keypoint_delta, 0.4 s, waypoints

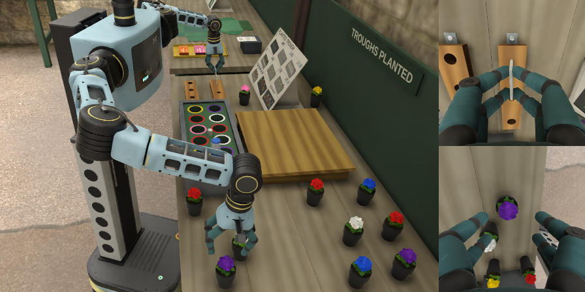R 36 711 582, -14 99 -2, -99 -14 -8, 62, tips 19 -39 131, 19 39 131, -19 39 131, -19 -39 131. L -3 755 1697, 6 100 2, 99 -6 13, 0, tips 18 6 130, 19 -8 130, -19 -7 131, -19 7 131. Base. Camera 862, 1 59 81, 100 -2 0

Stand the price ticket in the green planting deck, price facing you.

R500500500t500500499i500499500m500499500r500501500 L500453493t500482490i500528482m500529481r500471481 B500500500
